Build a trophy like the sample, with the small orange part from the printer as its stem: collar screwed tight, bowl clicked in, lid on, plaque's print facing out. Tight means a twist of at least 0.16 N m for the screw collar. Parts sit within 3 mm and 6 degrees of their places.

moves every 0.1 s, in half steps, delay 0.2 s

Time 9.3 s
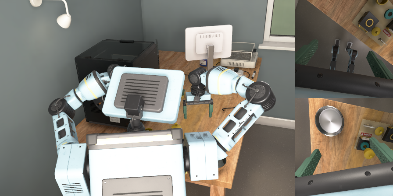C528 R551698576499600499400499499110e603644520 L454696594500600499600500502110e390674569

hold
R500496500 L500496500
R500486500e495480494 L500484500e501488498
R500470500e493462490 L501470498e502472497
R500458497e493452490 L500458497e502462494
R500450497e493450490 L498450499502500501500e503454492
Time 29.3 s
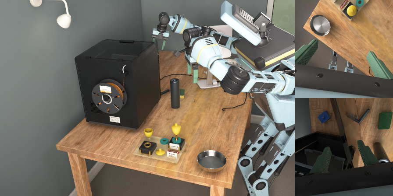C528 R508673775475596511597525500060e592654772 L548660608501600500488500599110e585639550

R499532484503496500500
R497538480503494500500
R498532483
R498522489500496500500
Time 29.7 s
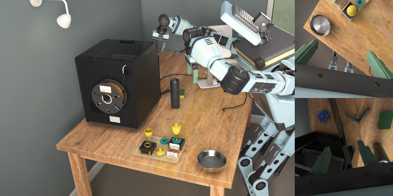C528 R507677773475596511597525502060e593656773 L548660608501600500488500599110e585639550

R499512494
hold
hold
hold
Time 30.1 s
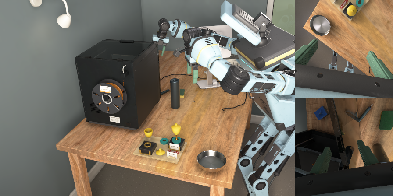C528 R507683770474596511597525505060e593658774 L548660608501600500488500599110e585639550

hold
hold
R500500503
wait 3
R500500500500500500497
R500500500500500500496
R500500500500500500508
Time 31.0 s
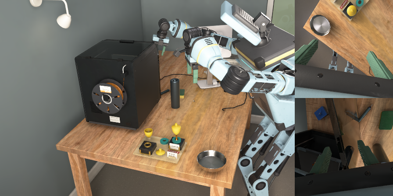C528 R507683770474596511597525505060e593658774 L548660608501600500488500599110e585639550

R500500500500500500497
hold
R500500500500500500497
hold
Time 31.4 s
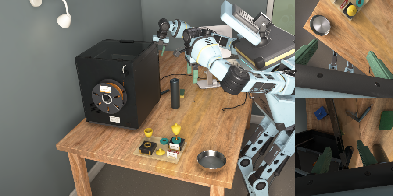C528 R507683770474596511597525505053e593658774 L548660608501600500488500599110e585639550

R500500500500500500497
hold
R500500500500500500497
hold
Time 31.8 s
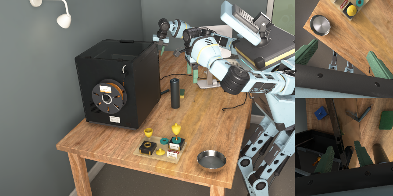C528 R507683770474596511597525505047e593658774 L548660608501600500488500599110e585639550

R500500500500500500497
hold
R500500500500500500497
hold
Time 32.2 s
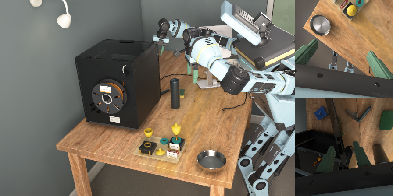C528 R507683770474596511597525505041e593658774 L548660608501600500488500599110e585639550

R500500500500500500497
hold
R500500500500500500497
hold
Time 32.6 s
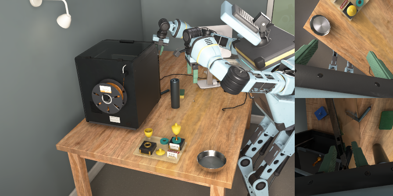C528 R507683770474596511597525505035e593658774 L548660608501600500488500599110e585639550

R500500500500500500497
hold
R500500500500500500497
hold
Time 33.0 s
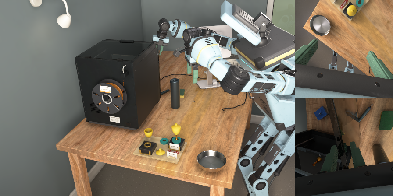C528 R507683770474596511597525505029e593658774 L548660608501600500488500599110e585639550

R500500500500500500497
hold
R500500500500500500497
hold
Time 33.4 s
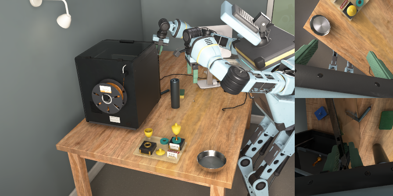C528 R507683770474596511597525505023e593658774 L548660608501600500488500599110e585639550

R498498499500500500497
hold
hold
R503500500499502502500
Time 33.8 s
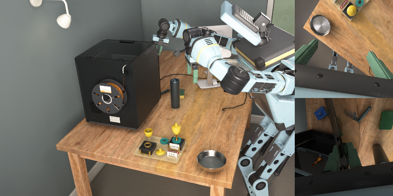C528 R507683770475596511597525505018e593658774 L548660608501600500488500599110e585639550

R504500501499506502500
R510498500496512502500
R514498501495518504500
R518498499494522505500
